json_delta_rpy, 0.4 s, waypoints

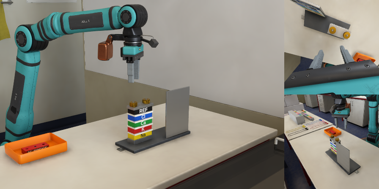R 768 -59 242, 0 0 -100, 20 -98 0, 54. Camera 1418 -1216 521, -45 85 -25, 88 47 0

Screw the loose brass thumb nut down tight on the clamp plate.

{"arm": {"position": {"x": -54.7, "y": 4.5, "z": 24.9}, "rotation": {"roll": -0.1, "pitch": 0.0, "yaw": 4.2}, "grip": 1.00}}
